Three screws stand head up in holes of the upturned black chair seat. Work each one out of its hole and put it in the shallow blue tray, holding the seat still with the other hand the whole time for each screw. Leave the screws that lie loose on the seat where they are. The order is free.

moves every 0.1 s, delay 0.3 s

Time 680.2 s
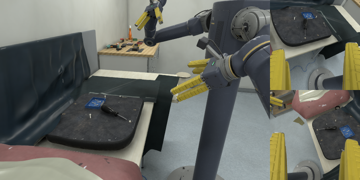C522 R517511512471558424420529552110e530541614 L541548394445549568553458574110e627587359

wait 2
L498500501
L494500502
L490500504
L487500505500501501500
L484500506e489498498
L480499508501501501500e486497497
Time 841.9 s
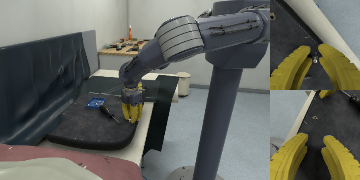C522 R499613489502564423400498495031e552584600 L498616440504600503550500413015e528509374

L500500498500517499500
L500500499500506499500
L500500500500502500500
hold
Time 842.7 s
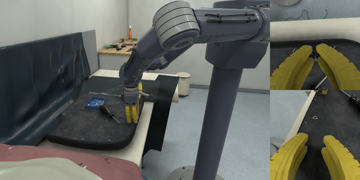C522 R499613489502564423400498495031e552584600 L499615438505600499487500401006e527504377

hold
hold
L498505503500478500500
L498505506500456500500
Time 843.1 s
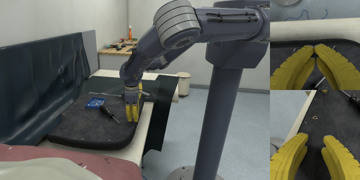C522 R499613489502564423400498495031e552584600 L499614438505600499487500401000e527504376

L497505507500445499500
L495505506501441499500
L494505505501439500500
L494504504500439500500
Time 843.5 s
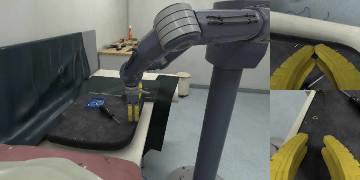C522 R499613489502564423400498495031e552584600 L499615439504600500518500402000e527506375

L493504503501439500500
L493505501501439500500
L493505499501439500500
L493505498500439500500
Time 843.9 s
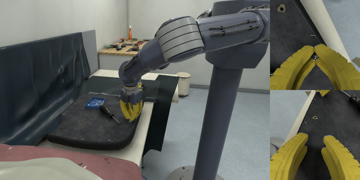C522 R499613489502564423400498495031e552584600 L496615442502600504592500461000e530515372

L494505496500439500500
L495505495500439501500
L496505493500439501500e507517495
L497505492500439500500e507516496
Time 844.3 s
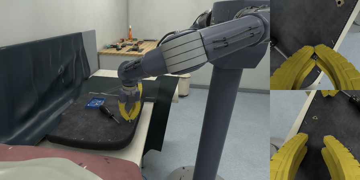C522 R499613489502564423400498495031e552584600 L493615442498600504593500537000e532521370

L499504492500439500500
L501504492500439501500
L503505492500439501500
L504505492500439500500
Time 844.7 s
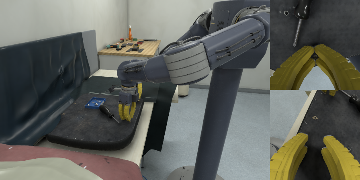C522 R499613489502564423400498495031e552584600 L491615440496600501530500595000e535528368

L505505493500439500500
L506505494499439500500
L507504496499440500500
L508504497499439500500
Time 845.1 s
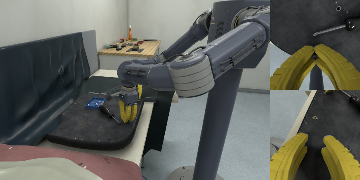C522 R499613489502564423400498495031e552584600 L492615436496600497435499576000e540537366

L509504499499439500500
L509504500500440499500
L508505502500442499500
L507505502500448499514e507519504
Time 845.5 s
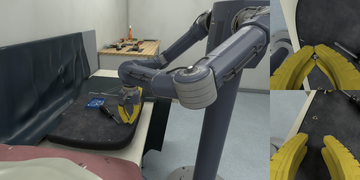C522 R499613489502564423400498495031e552584600 L495615435499600495400499498000e543546367

L505504502499464499500
L504504501499481499500
L503504500500493499500
hold
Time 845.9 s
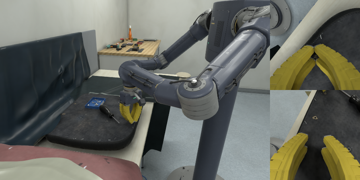C522 R499613489502564423400498495031e552584600 L497615436503600497431500428000e546553368

hold
hold
hold
hold
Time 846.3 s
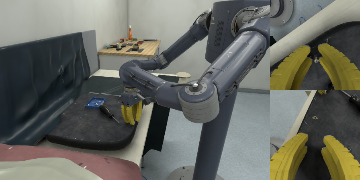C522 R499613489502564423400498495031e552584600 L498616436504600497439500421015e547554368

L497501498500521500500
L495501496500543500500
L493500496500555500500
L493500498500558500500
L492500499500559500500
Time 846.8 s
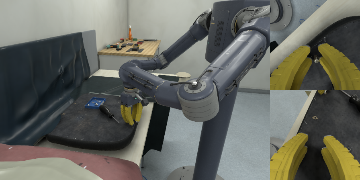C522 R499613489502564423400498495031e552584600 L497616436503600496423500436015e546553368

L492500500500560500500
L493500502500560500500
L493500504500559500500
L494499506500559500500
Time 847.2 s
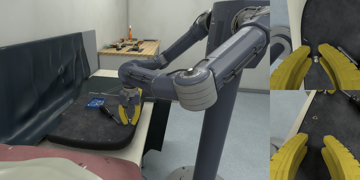C522 R499613489502564423400498495031e552584600 L494616435499600495401500517015e542544367

L496499507500560500500
L498500507500560500500
L499500507500559499500
L500500508500559499500
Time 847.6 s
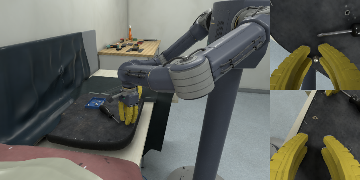C522 R499613489502564423400498495031e552584600 L492616437495600497451500587015e539536367

L501500508501560500500
L504500506501560500500e493481503
L505500505500559500500
L506500504500559500500
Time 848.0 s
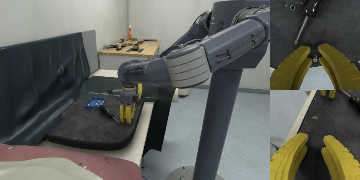C522 R499613489502564423400498495031e552584600 L492616440495600501537501593015e535529368

L507500503500560499500
L507500501500560499500
L507500499500559499500
L507500497500560500500
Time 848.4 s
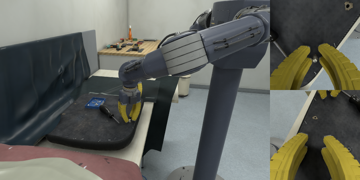C522 R499613489502564423400498495031e552584600 L494616442499600505598501518015e532519371

L506500497500560500500
L505500495500560499500
L503500494500559499500
L502500493500556500500
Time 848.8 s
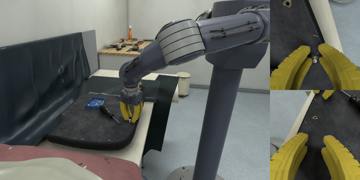C522 R499613489502564423400498495031e552584600 L498616441503600504576501435015e529512373

L501500494499550500485
L500499495499534500500
L500500497500518499500
hold
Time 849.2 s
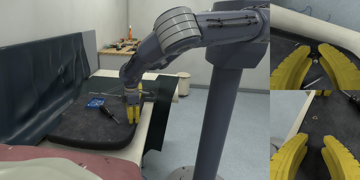C522 R499613489502564423400498495031e552584600 L499616439505600501512500401015e528507375

hold
hold
L500501500500500500500
hold
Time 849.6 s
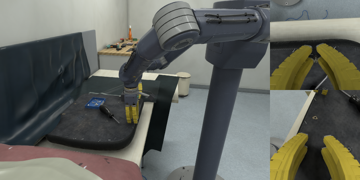C522 R499613489502564423400498495031e552584600 L499616438505600500487500401008e527505377

hold
hold
L499504503500478500500e504517493
L499504506500456500500e507525489
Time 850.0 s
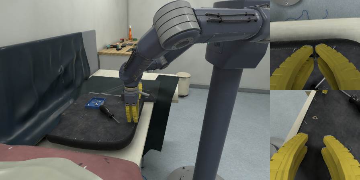C522 R499613489502564423400498495031e552584600 L499615438505600500487500401003e527504376

L497504507500444500500
L496504507500441500500
L494504505501440500500
L493504504501439500500
